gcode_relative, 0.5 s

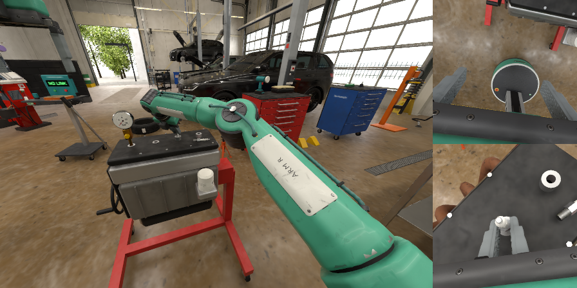R 846 -52 49, 45 -35 -82, -61 -79 0, 16. L 615 237 336, 0 0 -100, 0 -100 0, 110. Camera 143 -28 336, 84 -28 -47, -32 -95 0

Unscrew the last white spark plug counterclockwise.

T1 G91 G1 X-3.1 Y-4.8 Z2.8 A0.4 B-0.2 C38.5 S0.0
T2 G91 G1 X0.5 Y-1.1 Z-0.4
